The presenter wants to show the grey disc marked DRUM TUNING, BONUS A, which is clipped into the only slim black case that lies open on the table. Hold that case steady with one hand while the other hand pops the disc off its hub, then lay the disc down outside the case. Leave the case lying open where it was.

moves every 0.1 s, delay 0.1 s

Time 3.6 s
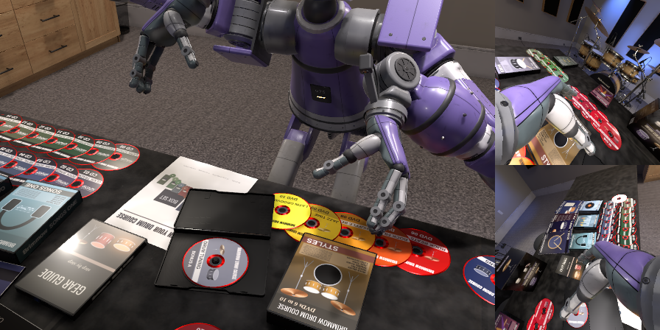C535 R465570413506564423413541527096t515488623i521606624m504606625r487607622e430546488 L536600371427556461446488583096t515512623i521394624m504394625r487393622e619612407

hold
Rt507504501i500503499m500501500
Rt537527501i501509496m500509499r500504499
Rt558557487i503525486m500522495r499513495
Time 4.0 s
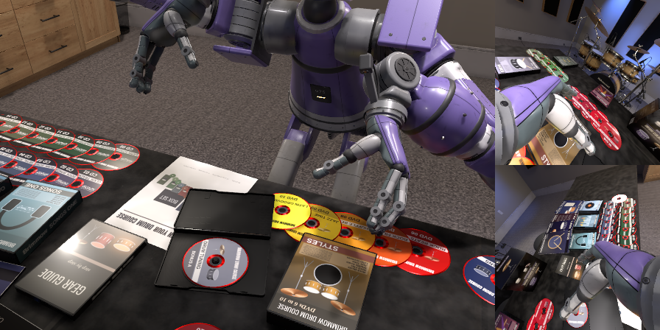C535 R465570413506564423413541527096t516489623i521606624m504606625r487607622e430546488 L536600371427556461446488583096t515512623i521394624m504394625r487393622e619612407

Rt551582467i505530479m500539482r497528485
Rt511588453i505530475m500536479r495531480
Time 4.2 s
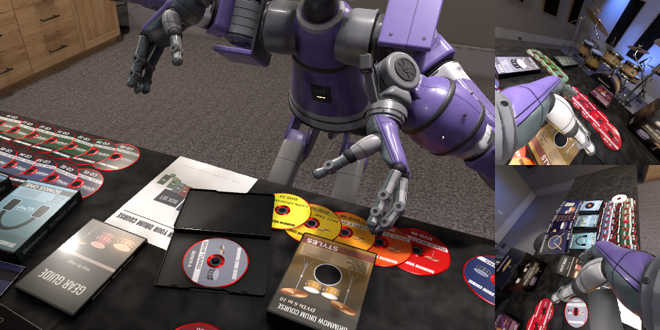C535 R465570413506564423413541527089t551511624i522615620m504616624r487611620e430546488 L536600371427556461446488583096t515512623i521394624m504394625r487393622e619612407

Rt486563463i503516485
Ri501505495m501508493r498509492
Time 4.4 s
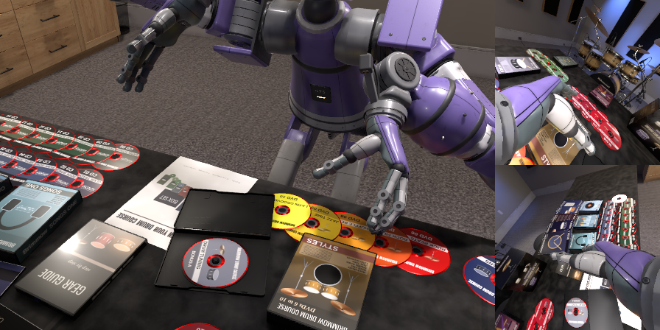C535 R465570413506564423413541527055t579569596i525635607m504644611r485633609e430546488 L536600371427556461446488583096t515512623i521394624m504394625r487393622e619612407

Rt490509495i499499501m501499500
Rt495494506i493475519m500477515r500490508
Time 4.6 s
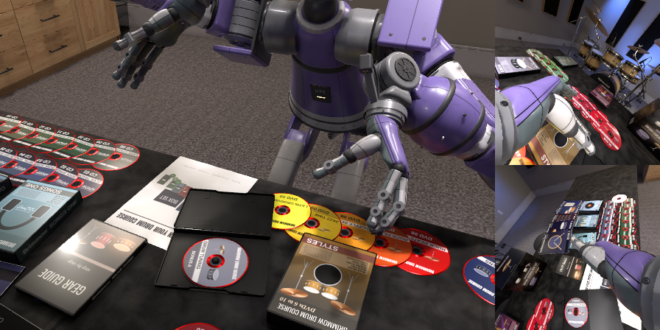C535 R465570413506564423413541527032t563599577i526641601m504652604r483642601e430546488 L536600371427556461446488583096t515512623i521394624m504394625r487393622e619612407

Rt492479512i491443526m499425517r503448520
Rt482465511i493421519m501400482r506409498
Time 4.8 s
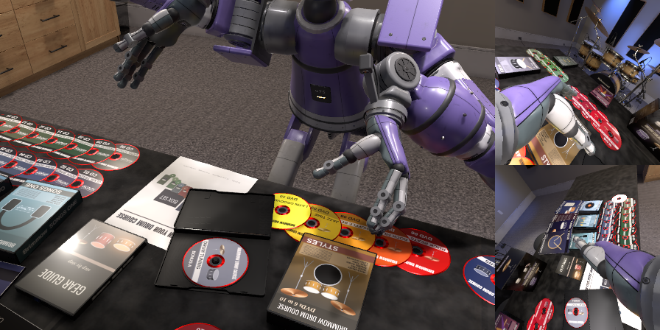C535 R465570413506564423413541527025t559600578i524634608m505646609r483640603e430546488 L536600371427556461446488583096t515512623i521394624m504394625r487393622e619612407

Rt470456501i497439506m502421455r507413459
Rt473465494m503465455r504451450
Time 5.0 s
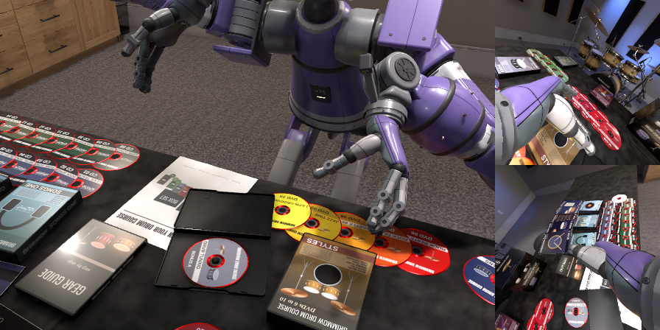C535 R465570413506564423413542527000t551583588i517585629m504578620r486589620e430546488 L536600371427556461446488583096t515512623i521394624m504394625r487393622e619612407

Rt481477493r502487468
Rt490489495i500493498m500499494r501499491
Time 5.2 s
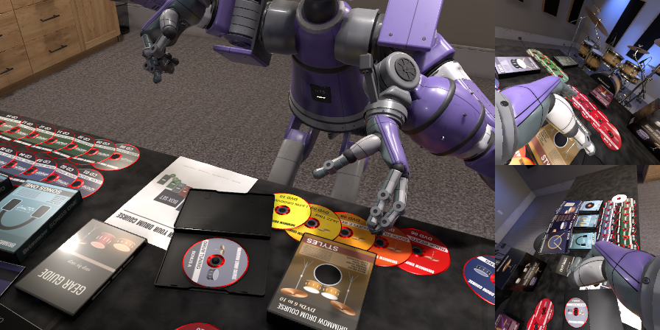C535 R465570413506564423413541527000t532556585i517556627m506545580r490541578e430546488 L536600371427556461446488583096t515512623i521394624m504394625r487393622e619612407

Rt495497497i501493498r500500494
Rt497498498m500500499 Lm500502500
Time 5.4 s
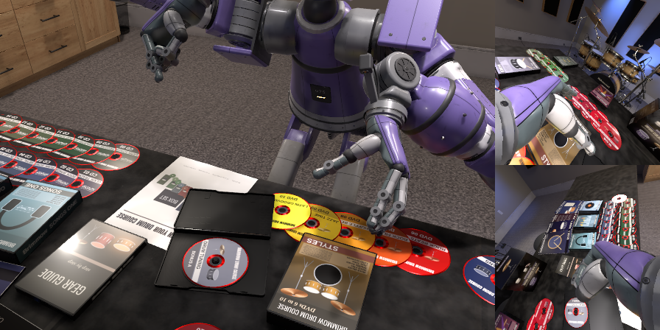C535 R465570413506564423413541527000t524547582i517553626m506544575r490540570e430546488 L536600371427556461446488583096t515512623i521394624m504394625r487393622e619612407

Li498500500m500519499r500511501
Li496500500m500544485r500542494
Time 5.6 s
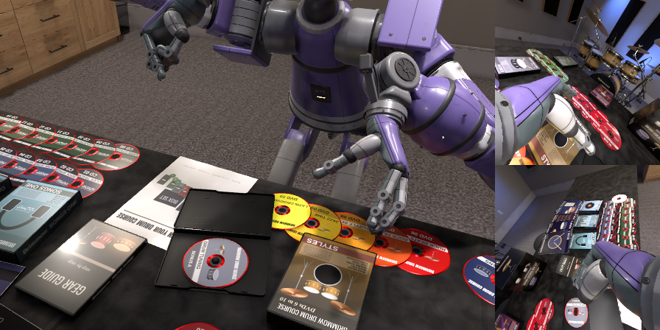C535 R465570413506564423413541527000t522545581i517549625m506544575r490540567e430546488 L536600371427556461446488583096t515512623i521394624m504394625r487393622e619612407

Rt500499500 Li495500500m502555462r502564467
Lm502542456r503552448
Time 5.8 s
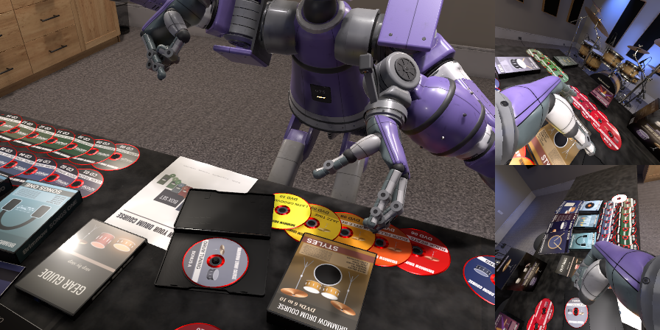C535 R465570413506564423413541527000t521545580i518548625m506544574r490540566e430546488 L536600371427556461446488583092t515512623i519394624m504415623r487409622e619612407

Li498500500m502519468r503525455
Lr501503475
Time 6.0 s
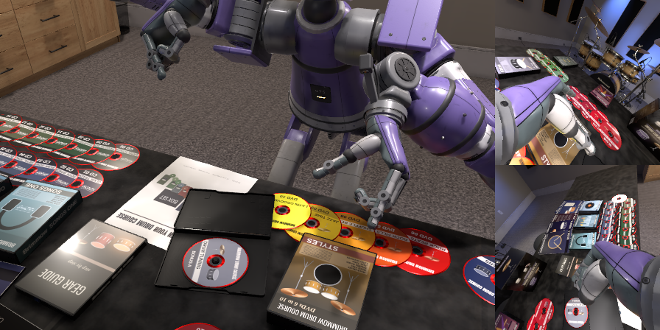C535 R465570413506564423413541527000t521544580i518548625m506544574r490540566e430546488 L536600371427556461446488583074t515512623i516395624m505452592r489457592e619612407

Lm500501494r500500492
Li500501500m500500495r500499496
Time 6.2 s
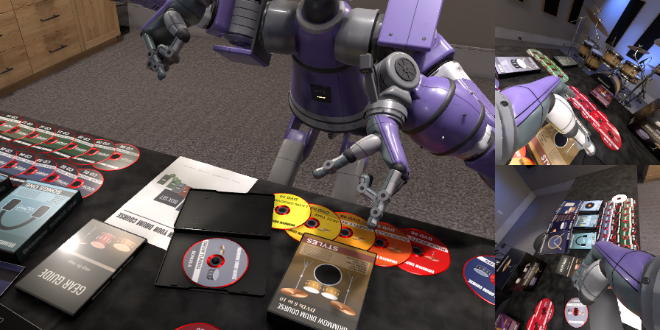C535 R465570413506564423413541527000t521544580i518548625m506544574r490540566e430546488 L536600371427556461446488583071t515512623i516395624m506457579r490461570e619612407

R500502498500498501500 L498501500499502499500t500494501i499506501
R499506494500495504500 L495503501498505497500t500489501i499511501
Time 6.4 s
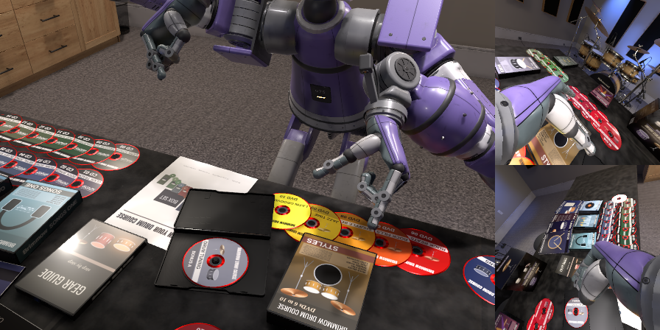C535 R465570413506564423413541527000t521544580i518548625m506544574r490540566e430546488 L536600371427556461446488583071t515512623i516395624m506457576r490460567e619612407

R498511490500491507500 L491505502497509495500t500488501i500515498
R498515486500487510500 L487507503495512493500t500489499i500514493
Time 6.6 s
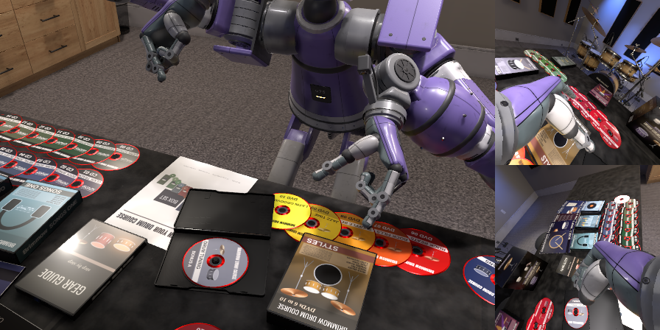C535 R465571412507564423411539524000t521544580i518548625m506544574r490540566e430546487 L535601371427557463449490585063t515507624i515401625m506457574r490460566e620612408

R498517484500486511500 L485508504494514492500t500489494i500513486
R498517484500485511500 L484508504494515492500t500488486i500504493
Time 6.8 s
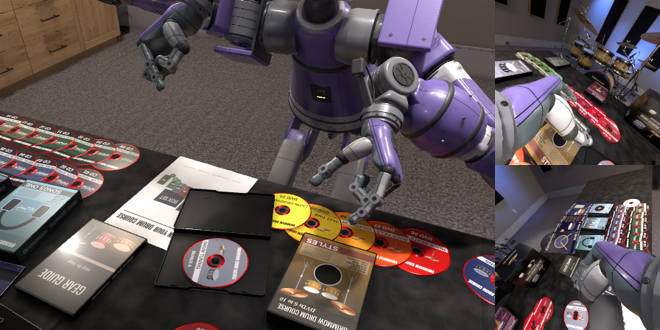C535 R465574409510565424407533516000t521544580i518548625m506544574r490540566e429548487 L532602372427560467456495590050t515499624i515413622m506457574r490460566e620612408

R498517484500485511500 L484509504495515492500t500491486i500503493
R498517484500486511500 L485508504495514492500t500494497i500503498
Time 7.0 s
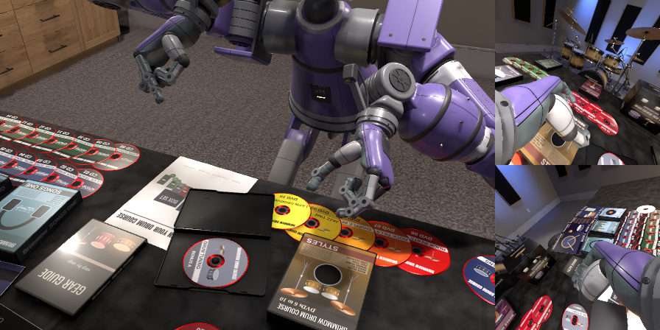C535 R465578405513566426403524505000t521544580i518548625m506544574r490540566e428551487 L528604373427563473467502594038t516491619i515419614m506457574r490460566e621612408

R498518484500485512500 L485509504494515492500t500492502i502512493m500500498r500500498
R498519485500485512500 L485509504494515492500t500500498i500500499m500500501r500501500e502496499
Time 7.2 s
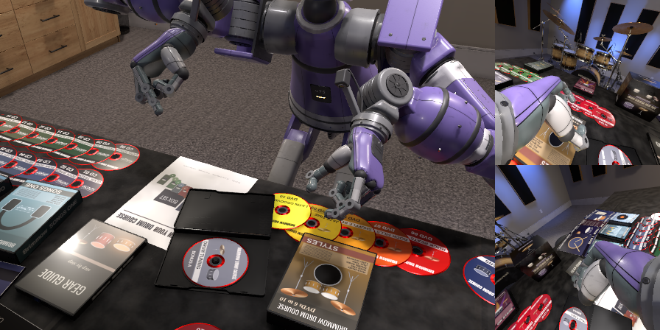C535 R464581402515567427402516495000t521544580i518548625m506544574r490540566e427554487 L525606374429567478477507597033t515486611i515420612m506457574r490460566e621612408

R498518486500485511500 L485509504494514492500t500496495i500502501m500500499r500500499e500494497
R498518486500485511500 L484509503494514492500t500504496i499494501m500500501r500500501e498497497
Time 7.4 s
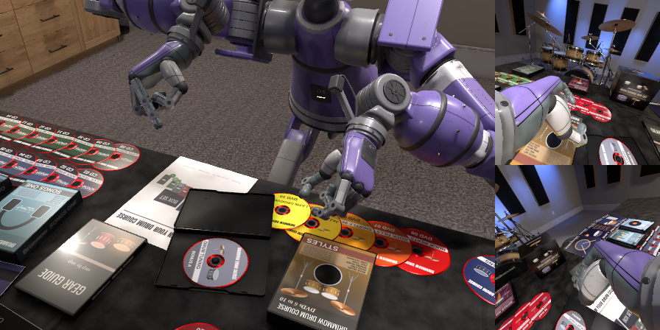C535 R464586399517569430402507483000t521544580i518548625m506544574r490540566e426556487 L522609375431570483489513599026t516482614i516426609m506457573r490460565e621611408

R497519486500486511500 L484510504495515492500t500503498
R498519485500486511500 L485510504495515492500
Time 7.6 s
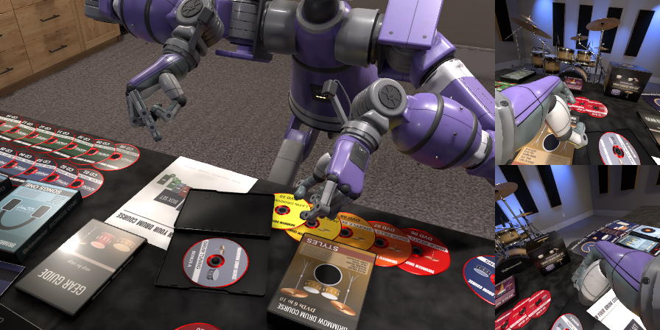C535 R464590396519571432404499472000t521544580i518548625m506544574r490540566e425559487 L518611376434574487500518598028t515483610i516423611m506457573r490460565e620610407

R498519486500485511500 L485510504494515492500
R498520487500485511500e498509502 L485510504494515492500
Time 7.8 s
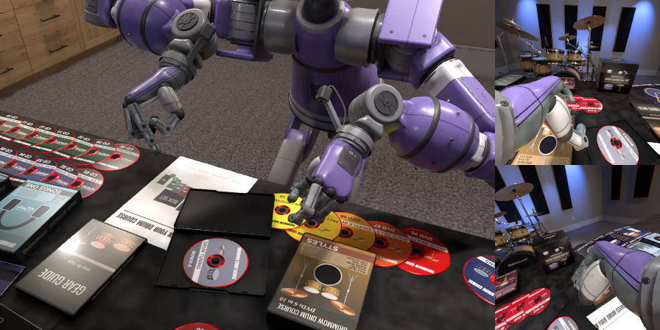C535 R463594392520573434408491462000t521544580i518548625m506544574r490540566e425561487 L515613377437577491513521597032t516486609i515421610m506457574r490460566e619610406

R498520487500485511500e498508502 L485510504494515492500
R499520487500485511500e499507500 L485511504495514492500
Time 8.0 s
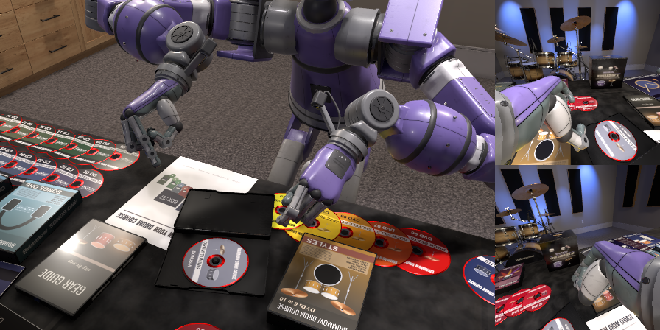C535 R463598390521575437414484452000t521544580i518548625m506544574r490540566e424563488 L512616378442581494525525594033t516486609i515420610m506457574r490460566e618609405

R499520488500485511500 L486511503495514492500
R498519488500485511500 L486510503494515492500
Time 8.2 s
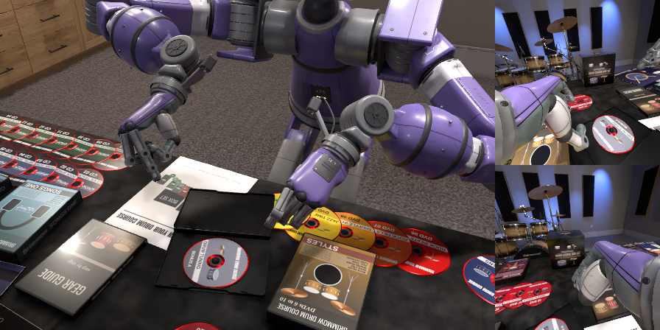C535 R463603387522577440422477442000t521544580i518548625m506544574r490540566e424565488 L509618379446584497537526589033t516486609i515420610m506457574r490460566e616609404

R498521489500485511500 L486512504494515492500
R499521489500486511500 L486512504495514492500
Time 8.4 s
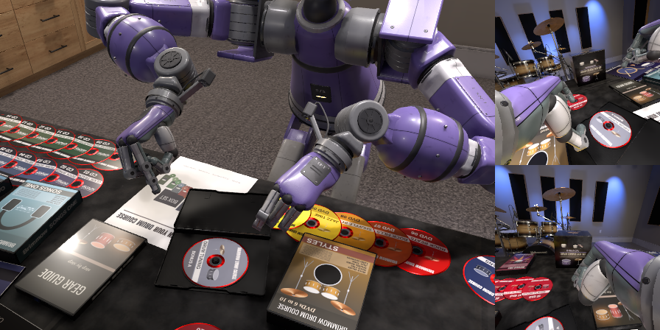C535 R462607384522579442431470434000t521544580i518548625m506544574r490540566e423566488 L506621379452587499548528583033t516486609i515420610m506457574r490460566e614608403

R499521490500486511500 L487513504495514492500
R499522490500485511500 L487513503494515492500
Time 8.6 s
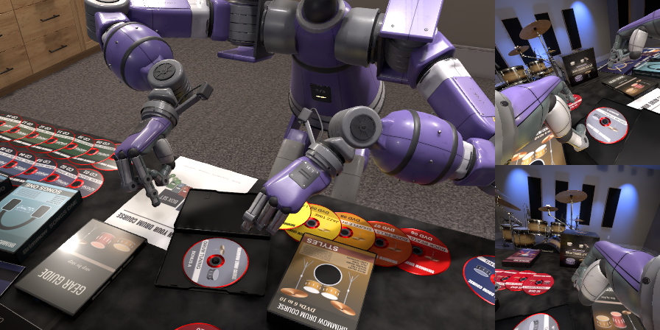C535 R462612382521581445441465427000t521544580i518548625m506544574r490540566e423568487 L503623380457590500558528576033t516486609i515420610m506457574r490460566e611608402

R499522491500485510500 L488514503494514492500
R499522491500485511500 L488514503494514492500
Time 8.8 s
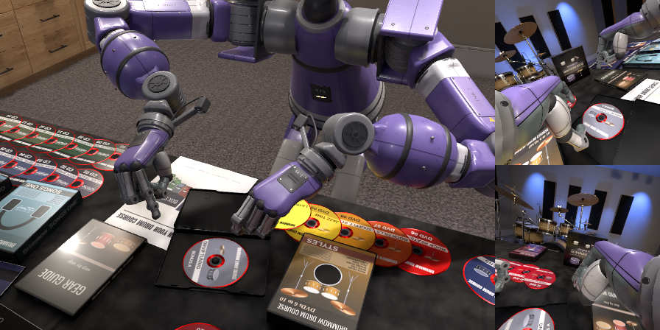C535 R462617380520583447453461421000t521544580i518548625m506544574r490540566e423570486 L500626381463593501568527568033t516486609i515420610m506457574r490460566e609607401

R499522491500485511500e501513494 L488515504494515492500
R500521492500486511500e500517496 L489514504495515492500e487493493
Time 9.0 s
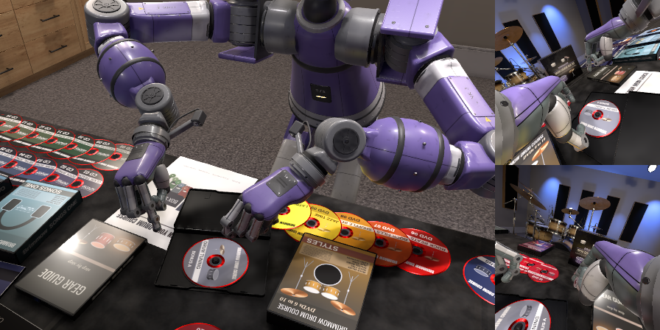C535 R462622378519584450466458416000t521544580i518548625m506544574r490540566e424572485 L498630382469595500577525559033t516486609i515420610m506457574r490460566e606606399

R500523494500485511500e501517496 L490515504495515492500
R500522494500485511500e502512494 L491515502494514492500
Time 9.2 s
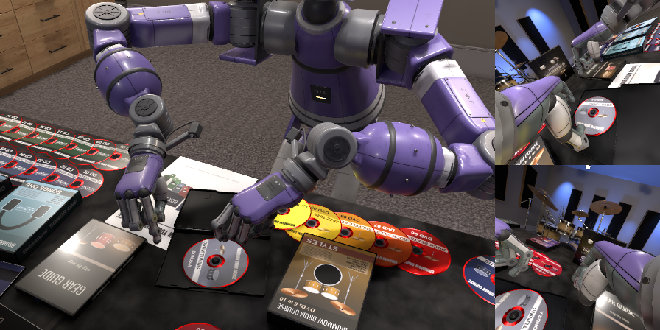C535 R461627376517586452479456413000t521544580i518548625m506544574r490540566e424575484 L496633383474597500584522549033t516486609i515420610m506457574r490460566e603605398

R500520495500487510500e502509494 L492515502495512493500
R500516496500490508500e502509495 L494512502496510494500
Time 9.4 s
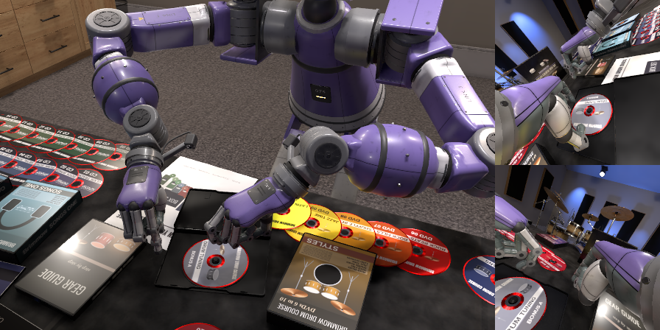C535 R461631375515587454493455411000t521544580i518548625m506544574r490540566e424578483 L494636383480598498590519539033t516486609i515420610m506457574r490460566e600604397

R500508498500494504500e501506498 L497506502498506497500
R500503500 L499502500499502499500
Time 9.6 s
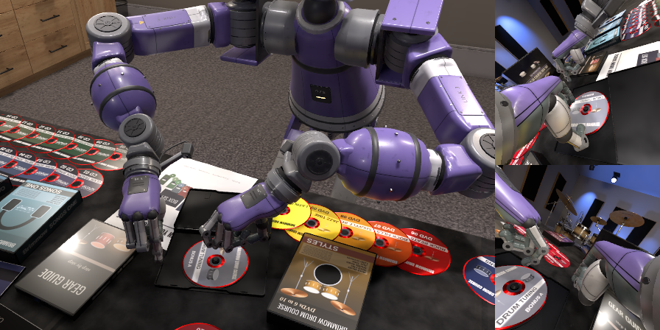C535 R461635374513588455503455411000t521544580i518548625m506544574r490540566e425580482 L493639384484599496594516531033t516486609i515420610m506457574r490460566e598604396

L500501500
hold
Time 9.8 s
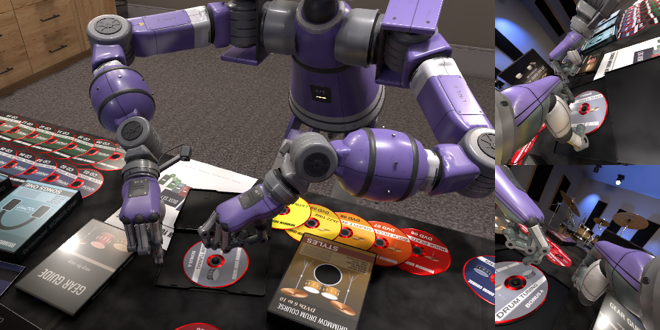C535 R461636374513589456506455411000t521544580i518548625m506544574r490540566e425580482 L493640384485599496595515529033t516486609i515420610m506457574r490460566e597604396

hold
hold
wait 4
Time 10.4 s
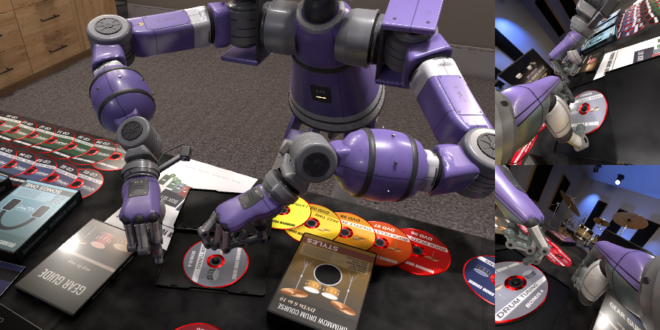C535 R461636374513589456505455411000t521544580i518548625m506544574r490540566e425580482 L493640384485599495594515529033t516486609i515420610m506457574r490460566e597604396

R502510504 L501507504
R503520507 L502514507500500501500
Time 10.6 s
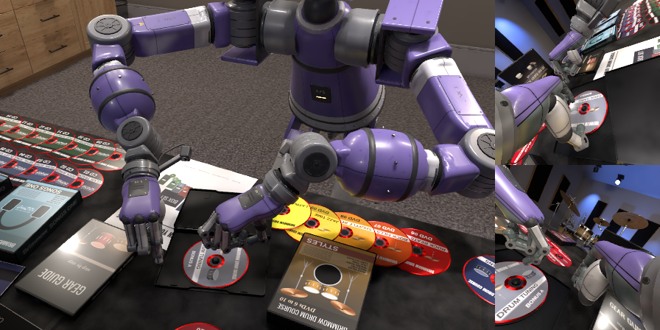C535 R461636374513589456505455411000t521544580i518548625m506544574r490540566e425580482 L493640384485599495594516529033t516486609i515420610m506457574r490460566e597604396

R502522506 L502516505500500502500
R500516502 L501513501
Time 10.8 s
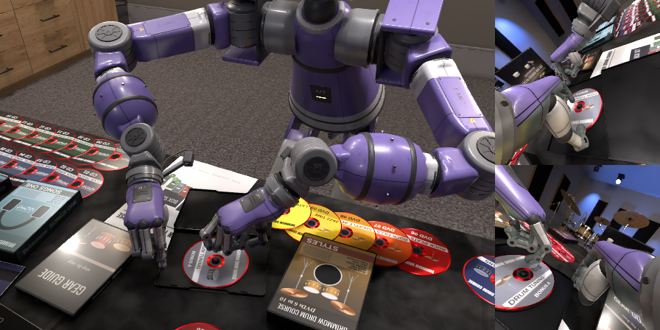C535 R462641376514589456505455411000t521544580i518548625m506544574r490540566e425584483 L493644385484599496594516529033t516486609i515420610m506457574r490460566e598605397

R500513500 L501510500
R500511500 L500507500499500500500
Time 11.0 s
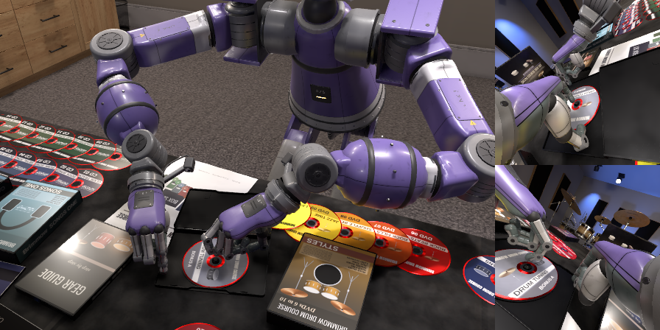C535 R462645376513589456505455411000t521544580i518548625m506544574r490540566e425589484 L493646386483599495594517529033t516486609i515420610m506457574r490460566e599607398

R500506500 L500504500
L500502500500500500500
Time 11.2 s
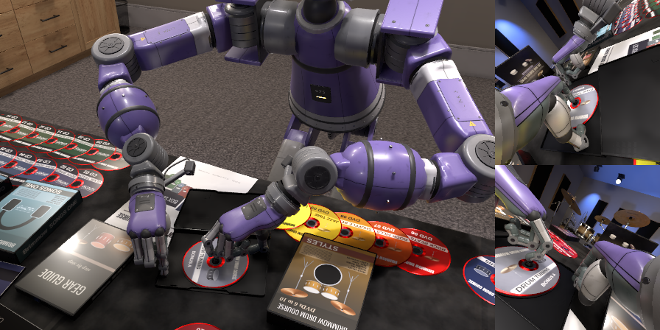C535 R462646376513588455506454411000t521544580i518548625m506544574r490540566e425591484 L493647386483598495594517529033t516486609i515420610m506457574r490460566e599608398

hold
hold
R500505500i499499500e501507501 L497502498
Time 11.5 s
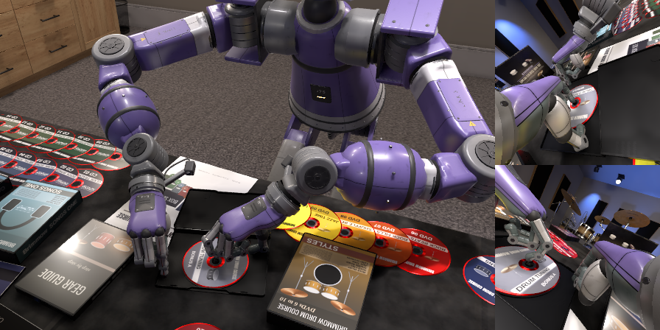C535 R462646376513588455506454411000t521544580i517548625m506544574r490540566e425592484 L493647386483598495594517529033t515486608i515420610m506457574r490460566e599608398

Re501508502 L494502498
L493502498t500500501
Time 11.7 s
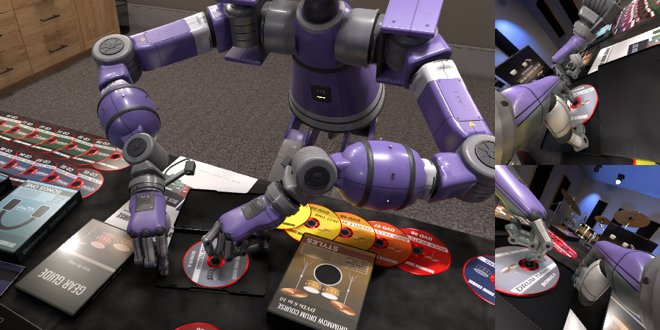C535 R462646376513588455506454411000t521544580i517548625m506544574r490540566e425593485 L493647385484599495594517529033t515486608i515420610m506457574r490460566e598608398

R499505499 L495502498500500499500
R500505500 L496502499
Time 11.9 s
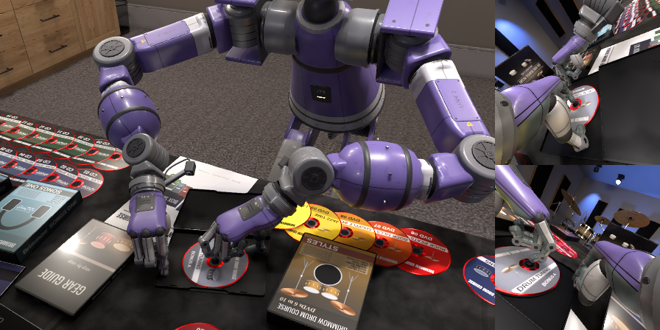C535 R462646376513588455506454411000t521544580i517548625m506544574r490540566e425594485 L492647385484599495594517529033t515487608i515420610m506457574r490460566e597608398

L496502499500500499500
hold
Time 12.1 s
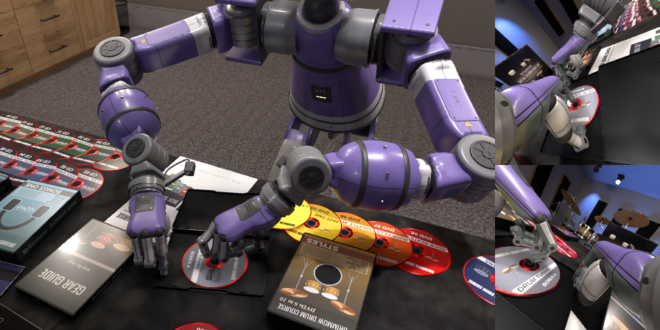C535 R462646376513588455506454411000t521544580i517548625m506544574r490540566e425594485 L491647385485599495594516529034t515487609i515420610m506457574r490460566e596608398

L497501499501500500500
L497501499501500499500t500498500
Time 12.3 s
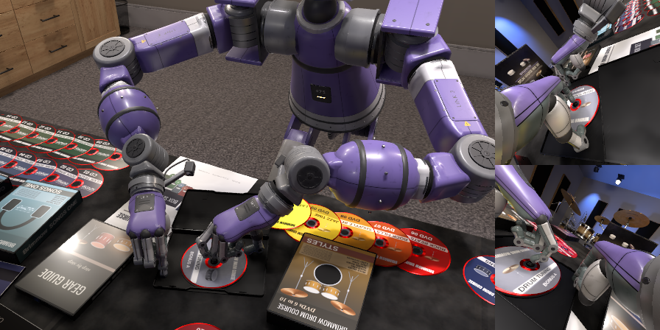C535 R462646376513588455505454411000t521544580i517549625m506544574r490540566e425594485 L491647385486599495595515529034t516487609i515420610m506457574r490460566e596608398

hold
hold
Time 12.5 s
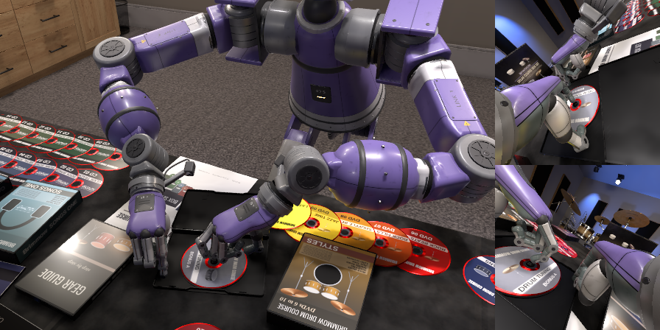C535 R462646376513588455505454411000t521544580i517549625m506544574r490540566e425594485 L491647385487599496595514529034t516488609i515420610m506457574r490460566e595607397

L498500499500500500500t500497500
L498500499500500499500
